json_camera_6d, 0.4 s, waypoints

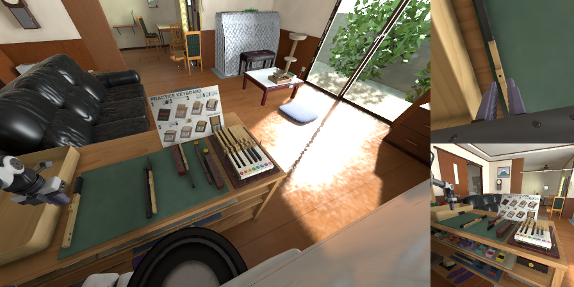R -603 228 565, 1 69 72, 92 -29 27, 16. Base. Camera 660, 0 -69 -72
{"arm": {"position": [-0.603, 0.228, 0.565], "rotation": [-0.393, -0.661, 0.639, 0.920, -0.289, 0.266], "gripper": 0.016}, "base": [0.000, 0.000, 0.000]}

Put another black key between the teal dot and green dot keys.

{"arm": {"position": [-0.607, 0.264, 0.599], "rotation": [-0.409, -0.657, 0.634, 0.913, -0.297, 0.281], "gripper": 0.016}, "base": [0.000, 0.000, 0.000]}
